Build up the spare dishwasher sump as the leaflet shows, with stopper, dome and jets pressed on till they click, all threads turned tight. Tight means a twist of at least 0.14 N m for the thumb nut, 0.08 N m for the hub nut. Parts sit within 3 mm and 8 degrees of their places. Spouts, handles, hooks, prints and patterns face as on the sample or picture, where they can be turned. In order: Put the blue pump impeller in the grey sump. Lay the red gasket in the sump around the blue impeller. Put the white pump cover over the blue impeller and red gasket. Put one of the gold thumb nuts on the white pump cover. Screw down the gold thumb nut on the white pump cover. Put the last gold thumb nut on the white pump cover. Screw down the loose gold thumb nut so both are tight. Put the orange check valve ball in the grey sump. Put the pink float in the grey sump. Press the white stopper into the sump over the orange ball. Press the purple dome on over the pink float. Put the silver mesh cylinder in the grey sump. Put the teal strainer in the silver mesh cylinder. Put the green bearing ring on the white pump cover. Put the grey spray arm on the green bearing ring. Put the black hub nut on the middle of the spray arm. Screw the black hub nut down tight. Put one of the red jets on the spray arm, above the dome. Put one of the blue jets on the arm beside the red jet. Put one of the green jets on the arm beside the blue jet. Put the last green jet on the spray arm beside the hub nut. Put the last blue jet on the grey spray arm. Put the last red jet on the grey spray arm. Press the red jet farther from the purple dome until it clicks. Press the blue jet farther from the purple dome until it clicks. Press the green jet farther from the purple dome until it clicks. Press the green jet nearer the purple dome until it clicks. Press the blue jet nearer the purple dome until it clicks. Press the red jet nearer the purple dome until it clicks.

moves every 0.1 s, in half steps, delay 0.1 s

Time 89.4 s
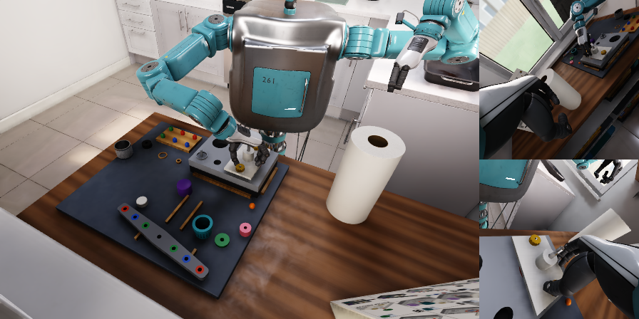C544 R511640391505600501599495510043t518516625i524574625m507574625e441604438 L606595416500600500562499579013t517473606i518434608m507457574e675583466

R524500478t498506500
R514500469
R499500464t494502500e521488486
R485500465t494498500
R472500476t494496500
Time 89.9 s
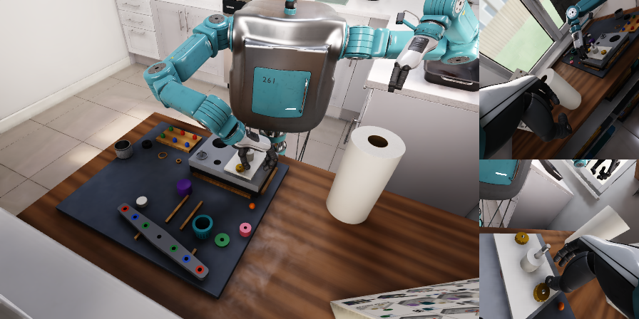C544 R515640385505600501599495510033t517526624i524574625m507574625e446603435 L607595415500600500562500579013t517473606i518434608m507457574e675583466

R465502491t497494500
R466502507t499493500
R471500518t501493501
R484500529t503494501
R497500532t505498501
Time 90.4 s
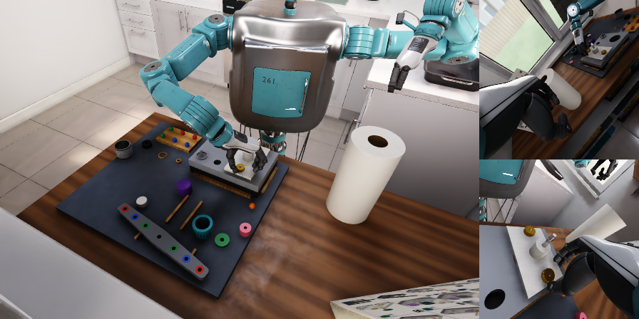C544 R507640385505600501599495510041t511518624i524574625m507574625e443602437 L606595415500600501562499579013t517473606i518434608m507457574e675583466

R512500529t505500500
R522500524t504502500
R516500523t502504500
R502500520t501505500
R480500504t500503500
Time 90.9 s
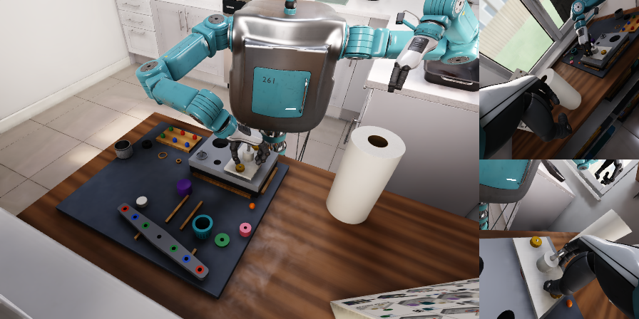C544 R510640392505600501599495510042t516517625i524574625m507574625e439604439 L607595415500600501562499579013t517473606i518434608m507457574e675583466

R469500484t499502500
R471502466500500504500
R483502461499496510500i499497500
R494500472499484508500
R499500490498472504500e528486480
